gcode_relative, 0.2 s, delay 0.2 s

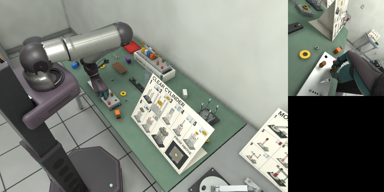R 332 8 56, -3 -2 -100, -28 -96 3, 7, tips 14 33 125, 24 54 126, 7 55 125, -10 42 56, -22 41 51. Base. Camera -189 -688 1009, 52 40 -75, 61 -79 0

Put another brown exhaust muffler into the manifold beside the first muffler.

G91 G1 X-0.2 Y0.5 Z-0.4 A-0.1 B0.1 C-23.8 S0.0
